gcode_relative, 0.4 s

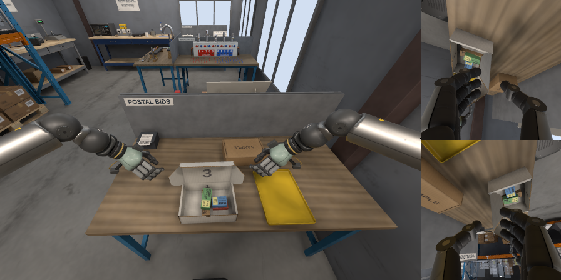R 531 -208 253, 18 56 -81, -95 32 1, 33, tips 0 -26 145, 23 25 147, 0 25 147, -23 25 147. L 527 212 254, 19 -55 -81, 94 33 0, 35, tips 0 27 145, 23 -26 146, 0 -26 146, -23 -26 147. Base. Camera 138 -2 743, 75 -2 -66, -3 -100 0

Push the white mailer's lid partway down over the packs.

T1 G91 G1 X22.5 Y5.1 Z-9.7 A-11.4 B-2.0 C27.6 S39.7
T1 M100 (thumb) 0.0 -2.4 0.1
T1 M100 (index) 0.0 2.7 0.1
T1 M100 (middle) 0.0 2.7 0.1
T1 M100 (ring) 0.0 2.5 0.1
T2 G91 G1 X23.2 Y-4.2 Z-10.0 A11.5 B-1.9 C-27.8 S41.8
T2 M100 (thumb) 0.0 2.2 0.1
T2 M100 (index) 0.0 -2.3 0.1
T2 M100 (middle) 0.0 -2.3 0.1
T2 M100 (ring) 0.0 -2.4 0.1
